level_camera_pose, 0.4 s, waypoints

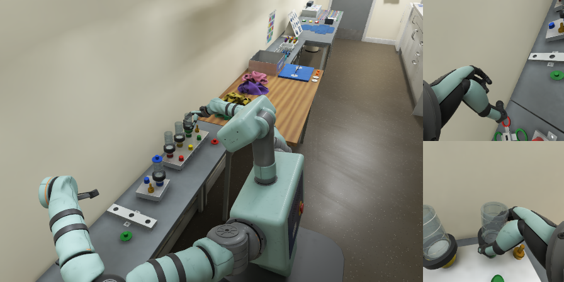R -117 845 1417, -54 76 -36, -56 0 83, 52, tips 12 7 105, 18 70 105, 3 72 105. L -415 688 613, 0 100 0, 64 0 -76, 29, tips 13 -11 91, 13 -68 92, 5 -36 62. Base. Camera 1764, 1 56 83, 100 -2 0
R471711604446576464444500583052t500500500i500500500m500500500 L396672403500600500564500424029t500500500i500500500m500500500 B500500500

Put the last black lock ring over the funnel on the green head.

R471714604442576472457500590037t500513499i499493499m500494499 L396672403500600499564499424029i500499500
